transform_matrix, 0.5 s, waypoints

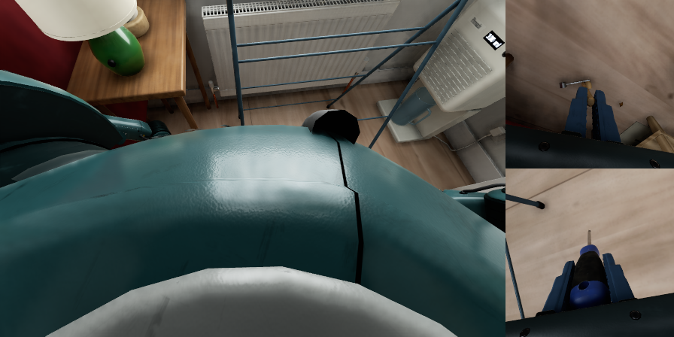R 342 -307 206, 30 -36 -88, -92 -36 -16, 32. L 232 392 258, -20 1 -98, -66 -74 13, 9. Base. Head 18 69. Camera 83 17 918, 34 11 -93, 31 -95 0
right matrix: 0.264 -0.918 0.297 0.342 -0.858 -0.364 -0.362 -0.307 0.440 -0.159 -0.884 0.206; gripper: 0.032
left matrix: 0.729 -0.656 -0.197 0.232 -0.668 -0.744 0.006 0.392 -0.150 0.127 -0.980 0.258; gripper: 0.009
base: 0.000 0.000 0.000
head: 0.313 1.200

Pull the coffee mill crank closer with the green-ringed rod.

right matrix: 0.264 -0.918 0.298 0.343 -0.858 -0.364 -0.362 -0.307 0.441 -0.160 -0.883 0.206; gripper: 0.000
left matrix: 0.812 -0.559 -0.167 0.222 -0.579 -0.807 -0.111 0.394 -0.073 0.187 -0.980 0.267; gripper: 0.000
head: 0.314 1.200
